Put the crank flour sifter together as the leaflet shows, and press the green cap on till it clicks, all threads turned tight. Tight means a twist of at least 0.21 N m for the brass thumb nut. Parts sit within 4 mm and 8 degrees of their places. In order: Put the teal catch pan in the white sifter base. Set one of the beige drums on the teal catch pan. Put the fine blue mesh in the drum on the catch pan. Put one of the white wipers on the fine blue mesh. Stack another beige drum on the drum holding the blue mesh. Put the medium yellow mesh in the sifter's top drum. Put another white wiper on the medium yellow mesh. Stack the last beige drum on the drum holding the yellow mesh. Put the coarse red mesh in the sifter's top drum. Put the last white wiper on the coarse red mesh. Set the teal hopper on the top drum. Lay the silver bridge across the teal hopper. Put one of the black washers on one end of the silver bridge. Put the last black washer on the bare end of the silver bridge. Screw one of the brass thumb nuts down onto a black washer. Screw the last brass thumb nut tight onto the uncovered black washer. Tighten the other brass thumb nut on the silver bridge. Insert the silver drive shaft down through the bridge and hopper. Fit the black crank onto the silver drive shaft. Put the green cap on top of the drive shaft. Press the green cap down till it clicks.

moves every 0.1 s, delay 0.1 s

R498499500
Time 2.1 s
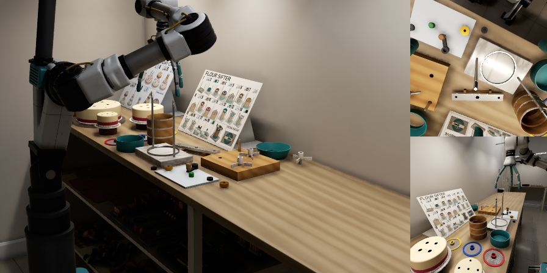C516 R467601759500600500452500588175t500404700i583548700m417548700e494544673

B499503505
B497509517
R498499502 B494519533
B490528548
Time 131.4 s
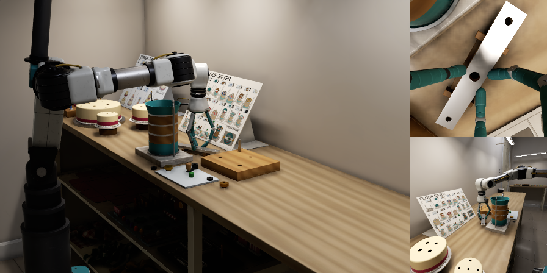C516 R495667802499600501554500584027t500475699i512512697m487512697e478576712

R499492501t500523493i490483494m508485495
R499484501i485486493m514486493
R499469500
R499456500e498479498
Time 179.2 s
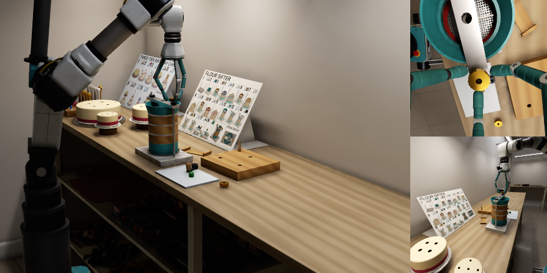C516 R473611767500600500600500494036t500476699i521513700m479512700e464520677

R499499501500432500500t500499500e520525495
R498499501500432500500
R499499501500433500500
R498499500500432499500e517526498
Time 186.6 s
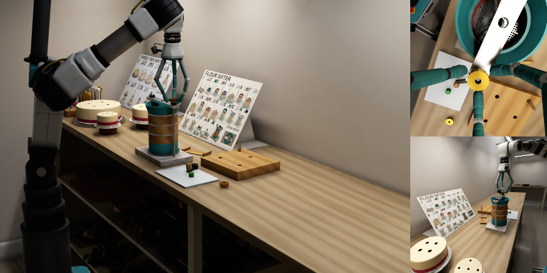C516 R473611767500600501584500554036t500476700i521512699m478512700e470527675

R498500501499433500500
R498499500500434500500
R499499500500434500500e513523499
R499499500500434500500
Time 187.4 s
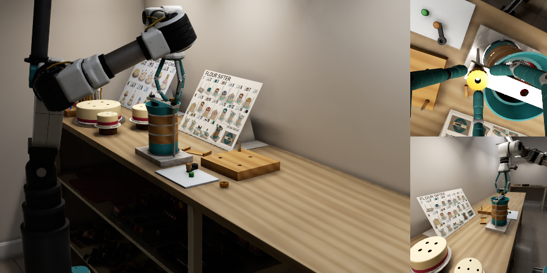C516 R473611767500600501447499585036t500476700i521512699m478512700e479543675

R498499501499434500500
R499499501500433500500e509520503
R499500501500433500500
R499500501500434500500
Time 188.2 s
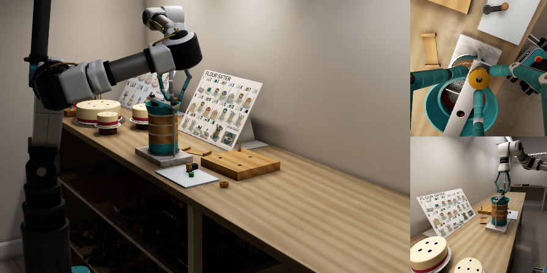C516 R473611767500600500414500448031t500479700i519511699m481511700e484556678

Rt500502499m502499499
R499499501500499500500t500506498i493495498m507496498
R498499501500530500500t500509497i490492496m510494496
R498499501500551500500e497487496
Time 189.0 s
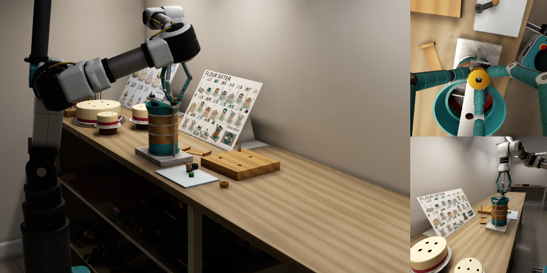C516 R473612767500600500401500485025t500481699i517509699m485509699e482551676

R498499500500566500500
R498498501500566500500t500510497i489495496m509493497
R498499501500566500500t500511496i487494496m511492496
R498498501500566500500t500512496i486493495m513492495
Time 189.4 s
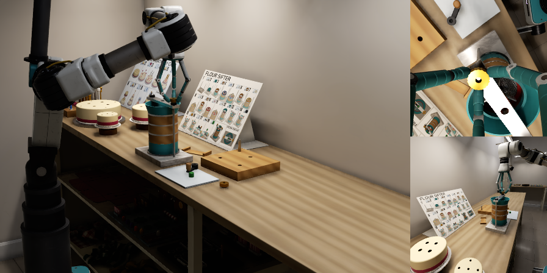C516 R473612767500600500419500559025t500481699i516510699m484509699e480544675

R498498501500566500500t500513496i485492495m514491495
R498498501500566500500i486492495
R498498501500566500500e488479499
R498498501500566500500
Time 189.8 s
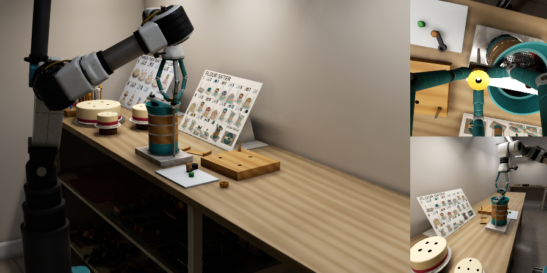C516 R473612766500600500483500599024t500481699i516510699m484509699e477538675

R498498501500566500500
R498498501501566500500e485477500
R498498501501566500500
R498498501500566500500t500510497i489493496m512493496e481475502
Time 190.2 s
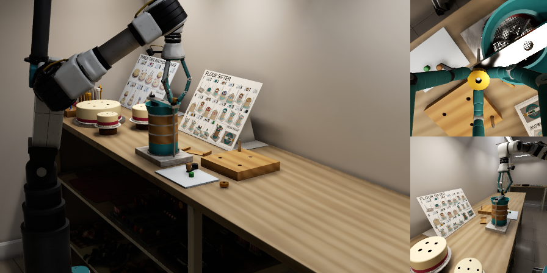C516 R473612766500600500557500582024t500481699i516510699m484509699e472531676

R498498501500566500500t500509498i490494497m511494497
R498498502500566500500t500510497i489493496m512492496e479475506
R498498502500566500500t500511497i487492495m514491495
R499498502500566500500t500512496i486491494m515490494e476475508
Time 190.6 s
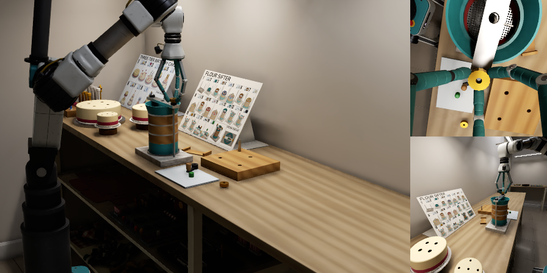C516 R473612766500600500598500519024t500482699i516510699m484509699e465522677

R499498501500566500500
R499498501500566499500i486491495
R499498501500566499500
R499498501500566499500t500509498i488492496m512492496
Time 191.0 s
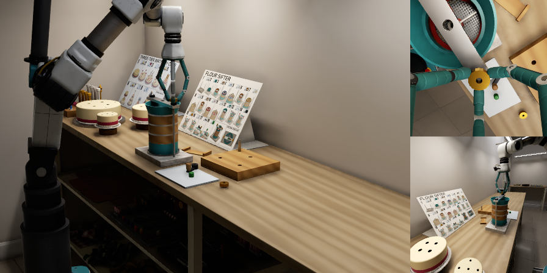C516 R473612766500600500584500445024t500482699i516510699m484509699e457513680

R499498501501566500500t500507498i490493496m510493496
R499498501500554500500
R499498501500534500500
Rm509493497
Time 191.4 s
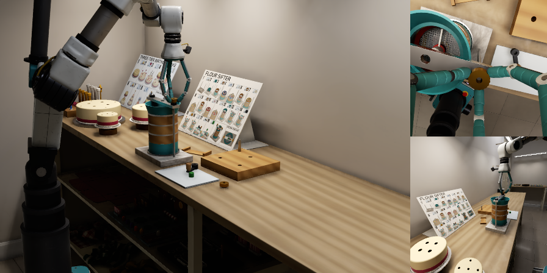C516 R473612766499600500528500404025t500482699i517510699m485510699e448507684

hold
Rt500509498i488493496m511492496
Rt500508498i489494496m510492496
Rt500506498i492496497m507494497
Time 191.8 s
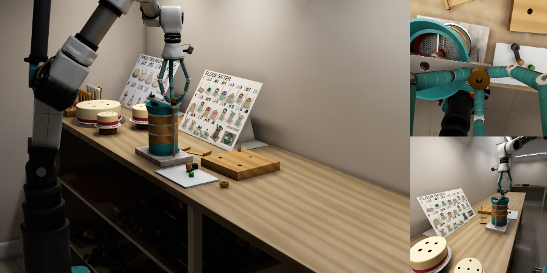C516 R473612767499600500520500402024t500482699i516510699m484510699e446506685

Rt500502499i497498499m502498499
Rt500499500i501500500m500501500
Rt500499500i501500500m499501500
R499498501t500498500i502501500m499501500
Rt500497500i502501500m498501500
Rt500495500i504502500m496502500
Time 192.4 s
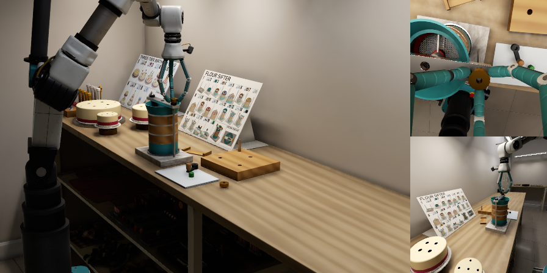C516 R473611767500600500521500402029t500480699i518511699m482511699e446506685

Ri503501500
Rt500497500m497501500
Ri501500500
R498498500
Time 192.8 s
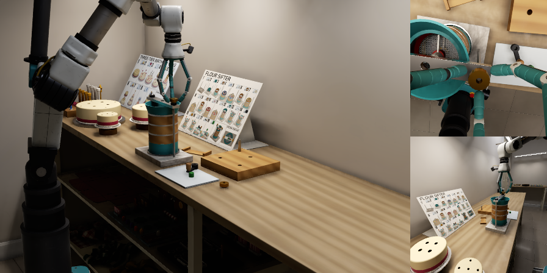C516 R473611767500600500521500402038t500474699i522513699m478513700e446506685

R498493500
R499484500
R502469497500495499500
R506461491500486500500t500499500i501500500m499500500e512505476
R515475478500469500500e528516463
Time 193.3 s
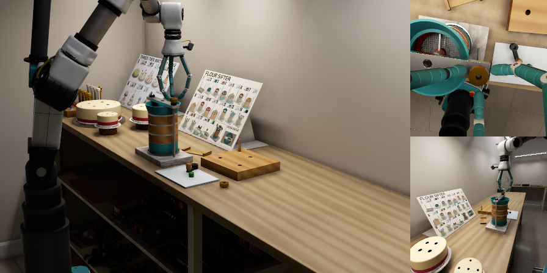C516 R473607766500600500522500402039t500474699i522513699m478513700e446505684

R524499465500454500500e540528455
R531524458500444500500e544536452
R532536456500441500500e542540454
R531542457499440500500e539544455
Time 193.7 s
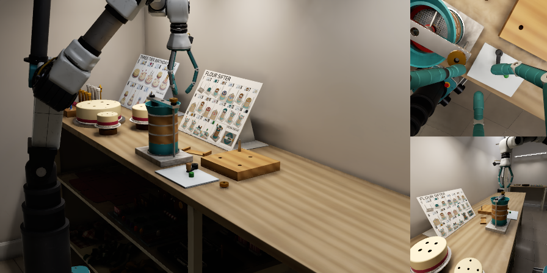C516 R480604756500600500562500422040t500473699i523513699m477513700e456512670

R530544457499440499500e534545457
R530546457499440499500e530547458
R531545457500440500500e525547459
R531545457500440500500e520546460
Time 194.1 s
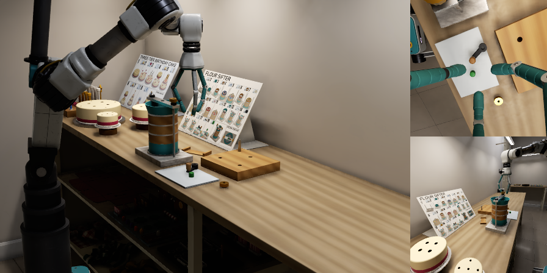C516 R491619741500600500598500481040t500473699i523513699m477513700e468527654

R531545457499440500500e516545462
R530545456499440499500e512545462
R530544457499440499500e508542464
R531544457500440499500e505541466
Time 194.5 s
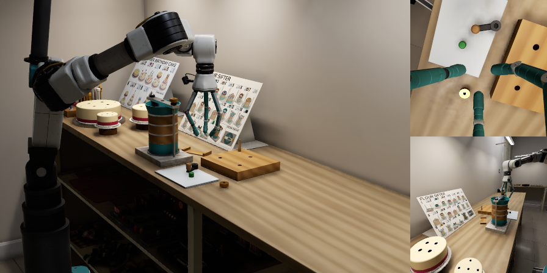C516 R502634726499600500587501549040t500473699i523513699m477513700e474542641

R531544457500441499500e502537469
R529543459500443499500
R526539463500449499500
R518531474499463499500
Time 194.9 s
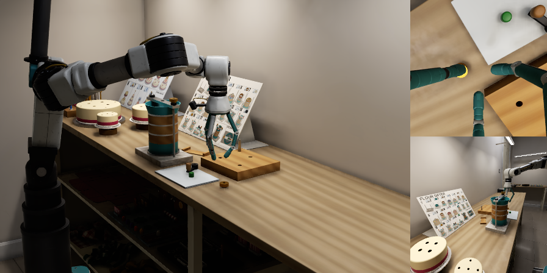C516 R513650712500600500536500593040t500473699i523513699m477513700e475555630

R510523485499478499500
R503513495
R500505499
hold
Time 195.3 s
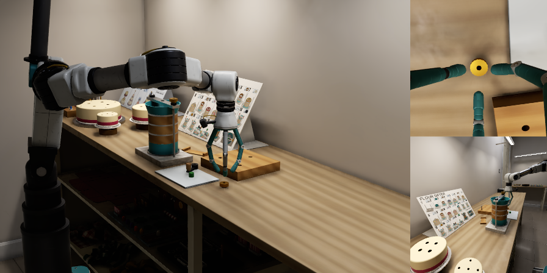C516 R518659704500600500503500600040t500473699i523513699m477513700e476562626

hold
hold
R498503501
R498509501
R497518501e503508502
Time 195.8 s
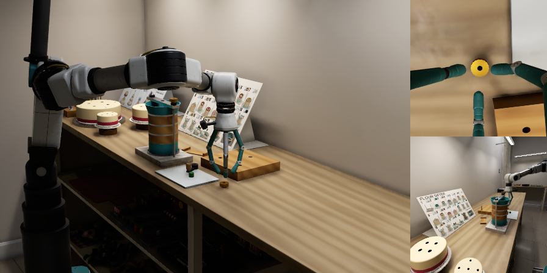C516 R518660704501600500502500600040t500473699i523513699m477513700e476562626

R497524501500500501500e504510503
R497524501e504510503
R498518501t500502500i498499500m503499500
R499510501t500508500i496498500m505497500
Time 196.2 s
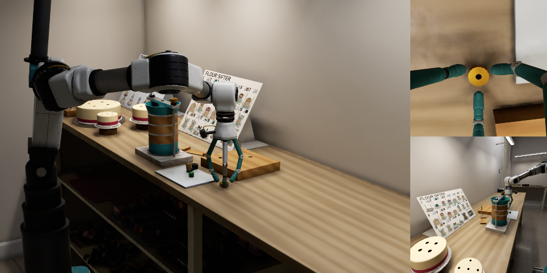C516 R518668704500600500502500600040t500473699i523513699m477513700e477565628

Rt500504500i496498500
Rt500504500i496498500m504497500
Rt500504500i496498500m504498500
Rt500502499i498499499m503499499
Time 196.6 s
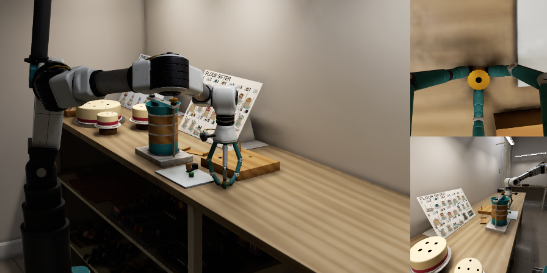C516 R518670705500600500502500600028t500479699i518511699m483510700e477566628

Rt500505498i493495497m507496497
Rt500508497i489493496m511493496
R498497500
R498492500
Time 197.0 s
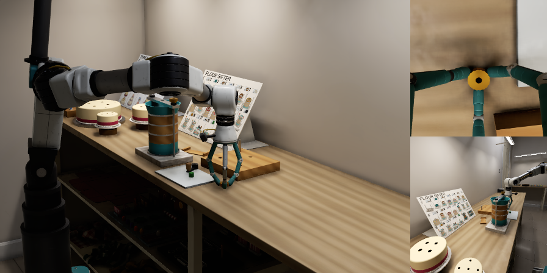C516 R518670705500600500502500600025t500481698i517510699m484509699e477566628

R499483500t500508498i489494497
R499468501
R499453501i489493496m511494496e493481495
R499440501t500509498m512494496
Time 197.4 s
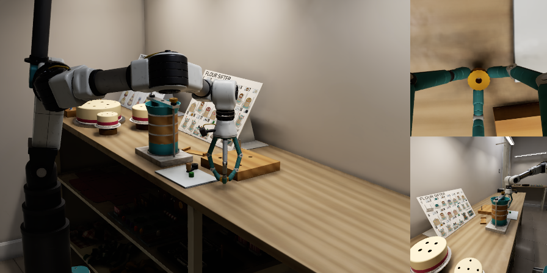C516 R518664704500600500502500600024t500481698i516510699m484509699e477565627

R498433502500499500500t500510497i487492495m513493495
R495431506500495500500t500511497i486491495m514492495e491473500
R490432512500490500500e492472504
R482438523499479500500
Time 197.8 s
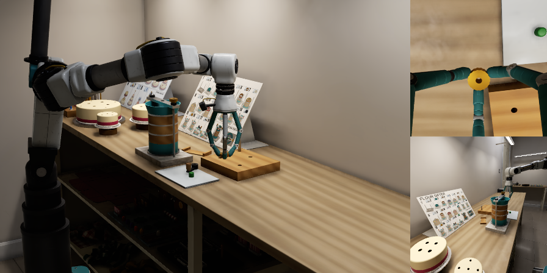C516 R517642705500600500499500600024t500481699i516510699m485509699e473556626

R475445533499469500500
R468457543499459500500
R463466549500453500500e507487529
R460473552500450501500e507486533
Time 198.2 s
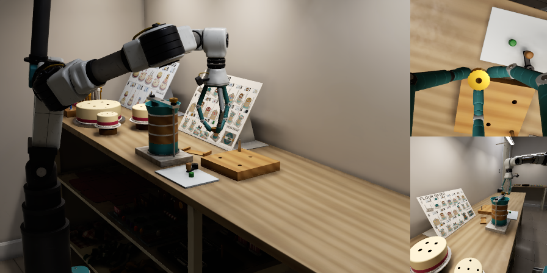C516 R509625716500600500463500593024t500481699i516510699m485509699e473547631

R459476553500448501500
R459476554500448500500
R458477554500447500500e508493540
R458477554500448500500e507493544
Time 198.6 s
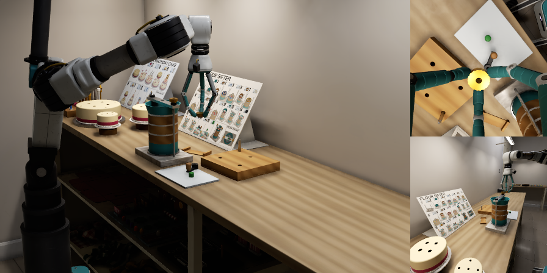C516 R496616734500600500416500555024t500481699i516510699m485509699e475543644

R459477554500448501500e506495544
R459477554500448501500e505497547
R459477554500447500500e503497550
R459477554500447500500e501499551
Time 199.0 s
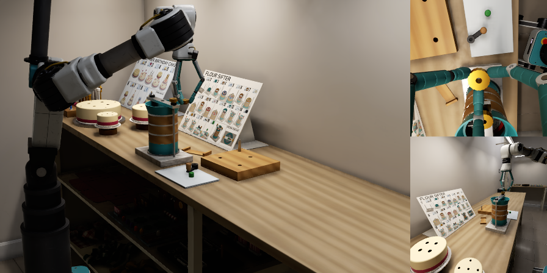C516 R482609752500600499400500496024t500481699i516510699m485509699e477540660

R458477554501447500500e499500553
R458477554500448501500e497503554
R459477554500448500500e494503556
R458477554500448500500e490502556
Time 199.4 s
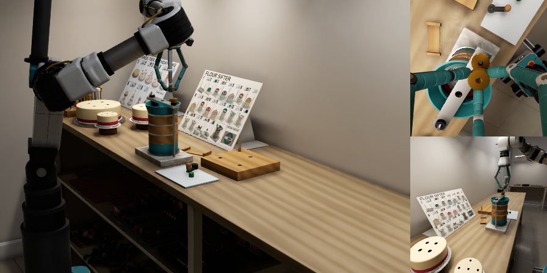C516 R469601771500600500421500439024t500481699i516510699m485509699e477539678

R458478554501448500500e487503557
R458483553500447500500e484506558
R461492552500449500500e483510556
R468511542500458500500e489517544
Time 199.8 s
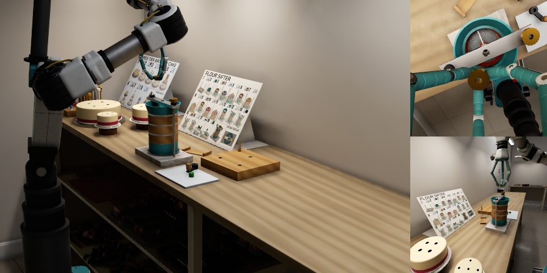C516 R455595789500600500471500404024t500481699i516510699m485509699e473540699

R476528530501470500500e497522530
R487533516501483500500e504523515
R494527507e505517507
R497515502e504509500
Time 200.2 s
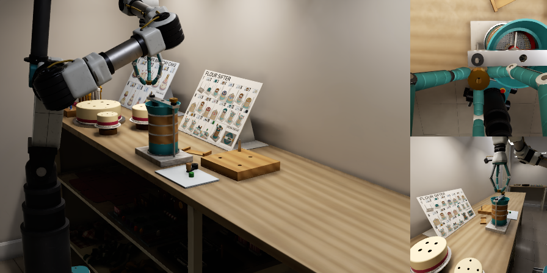C516 R448603799500600500505500400024t500481699i516510699m485509699e470546712

hold
hold
hold
R499500500
hold
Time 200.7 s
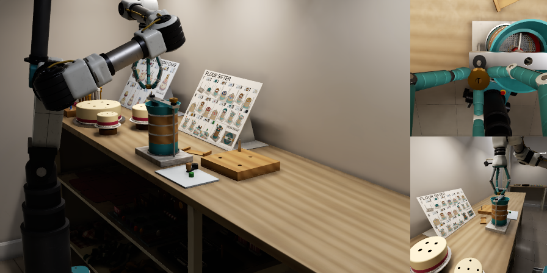C516 R448606799500600500506500400024t500481699i516510699m485509699e471548712

R499500500
R499500500
hold
hold
R499499500
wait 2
